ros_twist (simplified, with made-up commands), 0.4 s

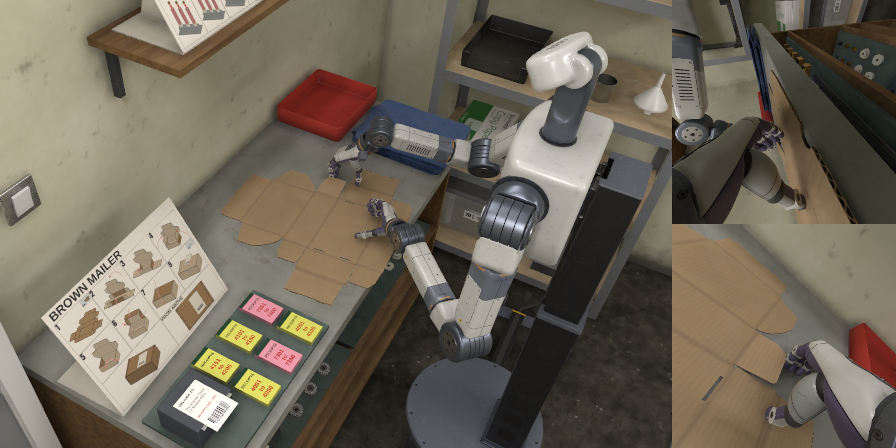R 620 -171 17, -7 1 -100, 99 10 -7, 64, tips 14 7 125, 19 86 126, 4 86 125, -12 87 122, -28 89 109. L 475 -29 14, 85 2 -53, -5 100 -5, 91, tips 14 6 124, 20 -99 125, 4 -99 126, -12 -100 122, -28 -100 105. Base. Camera -48 1267 1346, 31 -65 -69, -88 -48 5

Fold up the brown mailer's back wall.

right_twist: {linear: {x: 0.002, y: -0.001, z: 0.026}, angular: {x: 1.02, y: 0.11, z: -0.02}}
right_gripper: {position: 0.064}
right_thumb: {thumb_x: 0.000, thumb_y: 0.000, thumb_z: 0.000}
right_index: {index_x: 0.004, index_y: 0.002, index_z: -0.001}
right_middle: {middle_x: 0.000, middle_y: 0.000, middle_z: 0.000}
right_ring: {ring_x: 0.000, ring_y: 0.000, ring_z: 0.000}
right_little: {little_x: 0.000, little_y: 0.000, little_z: 0.000}
left_twist: {linear: {x: 0.000, y: 0.000, z: 0.000}, angular: {x: 0.00, y: 0.00, z: 0.00}}
left_gripper: {position: 0.075}
left_thumb: {thumb_x: 0.002, thumb_y: -0.004, thumb_z: 0.003}
left_index: {index_x: 0.000, index_y: 0.000, index_z: 0.000}
left_middle: {middle_x: 0.000, middle_y: 0.000, middle_z: 0.000}
left_ring: {ring_x: 0.000, ring_y: 0.000, ring_z: 0.000}
left_little: {little_x: 0.000, little_y: 0.000, little_z: 0.000}
cmd_vel: {linear: {x: 0.000, y: 0.000}, angular: {z: 0.000}}
